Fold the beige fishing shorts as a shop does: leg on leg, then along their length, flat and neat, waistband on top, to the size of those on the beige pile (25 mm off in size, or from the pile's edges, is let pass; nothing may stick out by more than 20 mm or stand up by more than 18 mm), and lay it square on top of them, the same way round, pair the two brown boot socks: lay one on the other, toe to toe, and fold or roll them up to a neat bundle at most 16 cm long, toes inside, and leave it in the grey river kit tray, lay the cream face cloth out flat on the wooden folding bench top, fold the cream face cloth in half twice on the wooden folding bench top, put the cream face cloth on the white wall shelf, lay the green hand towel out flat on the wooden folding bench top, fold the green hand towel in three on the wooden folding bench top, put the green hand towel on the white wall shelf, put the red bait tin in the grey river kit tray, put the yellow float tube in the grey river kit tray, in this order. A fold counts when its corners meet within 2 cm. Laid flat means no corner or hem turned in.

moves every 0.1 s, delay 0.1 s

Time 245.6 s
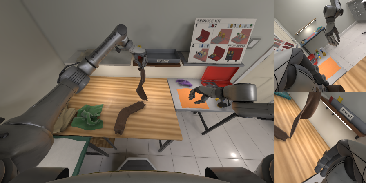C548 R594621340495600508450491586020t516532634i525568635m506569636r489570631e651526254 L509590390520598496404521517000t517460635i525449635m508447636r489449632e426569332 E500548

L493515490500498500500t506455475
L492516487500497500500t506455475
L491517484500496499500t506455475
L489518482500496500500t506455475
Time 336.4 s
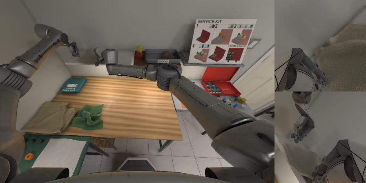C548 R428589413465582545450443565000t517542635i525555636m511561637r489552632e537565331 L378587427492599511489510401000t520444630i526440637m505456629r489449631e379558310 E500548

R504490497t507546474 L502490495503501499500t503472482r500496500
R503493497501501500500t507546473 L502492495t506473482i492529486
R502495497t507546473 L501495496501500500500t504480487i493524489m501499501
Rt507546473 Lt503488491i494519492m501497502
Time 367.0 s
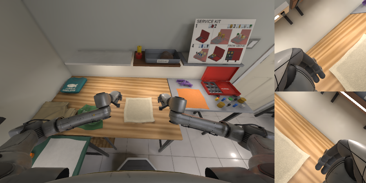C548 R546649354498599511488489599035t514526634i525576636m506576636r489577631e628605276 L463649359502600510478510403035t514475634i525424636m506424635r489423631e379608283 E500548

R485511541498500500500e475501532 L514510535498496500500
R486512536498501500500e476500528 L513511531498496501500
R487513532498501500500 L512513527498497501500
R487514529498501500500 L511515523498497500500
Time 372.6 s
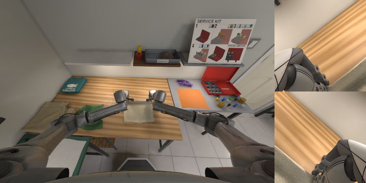C548 R532671379499600506488494599000t517543635i527558637m506555636r489551632e604613293 L476671379501600506495506400000t517458634i527446636m507447635r489448631e404618295 E500548

R500491496t507546473 L500492496t506456475
R500494497t507546473 L500495497t506456475
Rt507546473 Lt506456475
R500499499t507546473 Lt506456475
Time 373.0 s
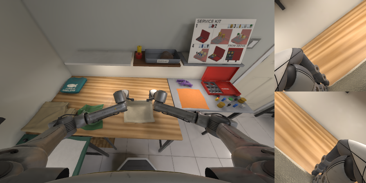C548 R532668378499600508488492599000t517543635i527558637m506555636r489551632e605613293 L476668378501600508495508400000t517458634i527446636m507447635r489448631e404618294 E500548

Rt507546473 Lt506456475
Rt507546473 Lt506456475
R500497497501499500500t507546473 L499496497501500500500t506456475
R500493495502499500500t507546473 L499492494502500500500t506456475
R500487491503500501500t507546473e507497498 L500487490503499500500t506456475
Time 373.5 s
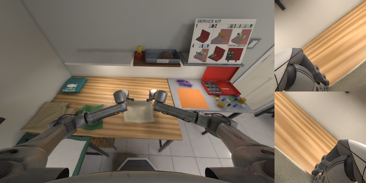C548 R532668378499600509487491599000t517543635i527558637m506555636r489551632e605613292 L476668378501600508495509400000t517458634i527446636m507447635r489448631e404618294 E500548

R501483487503500501500t507546473 L500484486503498500500t506456475
R501483484503499500500t507546473 L500483484503498500500t506456475
R500485483503499500500t507546473 L500485483503499500500t506456475
R500488482504499500500t507546473 L500488482504499500500t506456475e495502493
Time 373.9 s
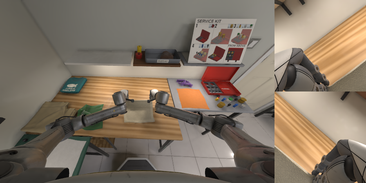C548 R532662374498599513487487598000t517543635i527558637m506555636r489551632e609612290 L476661373501599513497513401000t517458634i527446636m508447635r489448631e401619291 E500548

R500491481504499501500t507546473 L500491481504499500500t506456475
R500493480504499501500t507546473 L500494479504499500500t506456475
R501495479504499500500t507546473 L500495478504499500500t506456475
R500496478504499500500t507546473 L500496477504499500500t506456475
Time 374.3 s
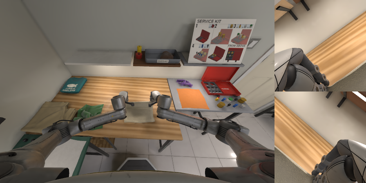C548 R532657365497598520485480597000t517543635i527558637m506555636r489551632e614615282 L476657364501598520499520402000t517458634i527446636m508447635r489448631e398622285 E500548

R499497477504499501500t507546473 L500497477504499500500t506456475e496506487
R500499477504499501500t507546473 L500499477504499500500t506456475e496505487
R500501478504499501500t507546473 L500500478504499500500t506456475
R500503478504499500500t507546473e505505483 L500503478504500501500t506456475
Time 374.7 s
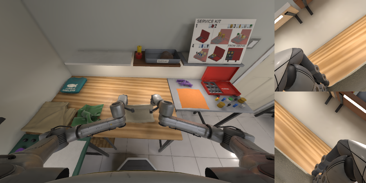C548 R532656357496597525485475596000t517544635i527558637m506555636r489551632e616617276 L476656357501597525500525403000t517458634i527446636m508447635r489448631e397624280 E500548

R500507478504499500500t507546473e505506482 L500507478504500501500t506456475
R500510479504499501500t507546473e503507480 L500510479504500500500t506456475
R500512480504499501500t507546473e502508479 L500512479504500500500t506456475
R500513482504499501500t507546473 L500512481504500500500t506456475
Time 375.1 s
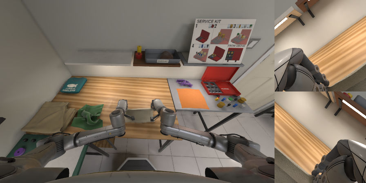C548 R532659349494595530484469594000t517544635i527558637m506555636r489551632e618620268 L476659348500595531500531405000t517458634i527446636m508447635r489448631e396627273 E500548

R500514484503500501500t507545473 L501514483503500500500t506456475
R501515485502500500500t507545473 L501515485502500500500t506456475
R501517486502500500500t507545473 L500517486502500500500t506456475
R500516489502500500500t507545473 L500516488502500499500t506456475e499503490
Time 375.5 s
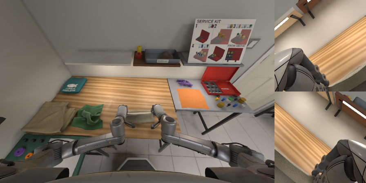C548 R533665342494594535483465592000t517544635i527558637m506555636r489551632e618623260 L476665341500594535500535406000t517458634i527446636m508447635r489448631e395630266 E500548

R500513492t507545473 L500512492t506456475
R500508495t507545473 L500507495501500500500t506456475
Rt507545473 Lt506456475
Rt507545473 L500501499t506456475
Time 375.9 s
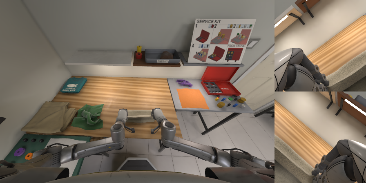C548 R533671339494593536483463591000t517544635i527558637m506555636r489551632e617625255 L477670338500593537500537407000t517458634i527446636m508447635r489448631e395631262 E500548

Rt507545473 Lt506456475
Rt507545473 Lt506456475
R500499499501500500500t507545473 Lt506456475
Rt507545473 Lt506456475
